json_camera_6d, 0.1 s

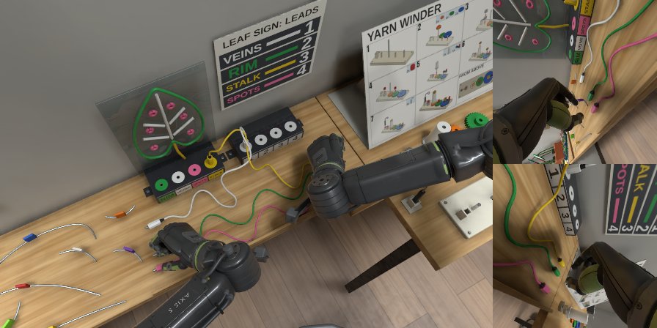R 209 -11 894, 61 3 79, -46 -80 38, 9, tips 15 30 124, 15 64 126, 7 43 74, -10 40 66, -21 39 59. L -170 194 795, -64 56 53, 40 83 -40, 9, tips 15 -30 124, 15 -64 126, 7 -44 74, -10 -40 66, -22 -39 59. Base. Camera 858, -1 -44 -90
{"right": {"position": [0.209, -0.011, 0.894], "rotation": [-0.644, 0.598, 0.476, -0.460, -0.801, 0.384], "gripper": 0.009, "thumb": [0.015, 0.030, 0.124], "index": [0.015, 0.064, 0.126], "middle": [0.007, 0.043, 0.074], "ring": [-0.010, 0.040, 0.066], "little": [-0.021, 0.039, 0.059]}, "left": {"position": [-0.170, 0.194, 0.795], "rotation": [0.662, 0.042, 0.749, 0.398, 0.827, -0.398], "gripper": 0.009, "thumb": [0.015, -0.030, 0.124], "index": [0.015, -0.064, 0.126], "middle": [0.007, -0.044, 0.074], "ring": [-0.010, -0.040, 0.066], "little": [-0.022, -0.039, 0.059]}, "base": [0.000, 0.000, 0.000]}

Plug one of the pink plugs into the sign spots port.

{"right": {"position": [0.212, -0.008, 0.900], "rotation": [-0.628, 0.602, 0.493, -0.458, -0.798, 0.391], "gripper": 0.009, "thumb": [0.015, 0.030, 0.124], "index": [0.016, 0.063, 0.126], "middle": [0.006, 0.043, 0.074], "ring": [-0.010, 0.040, 0.065], "little": [-0.021, 0.039, 0.059]}, "left": {"position": [-0.171, 0.200, 0.801], "rotation": [0.650, 0.058, 0.757, 0.392, 0.828, -0.400], "gripper": 0.009, "thumb": [0.016, -0.031, 0.124], "index": [0.016, -0.064, 0.126], "middle": [0.007, -0.043, 0.074], "ring": [-0.010, -0.040, 0.066], "little": [-0.021, -0.039, 0.060]}, "base": [0.000, 0.000, 0.000]}
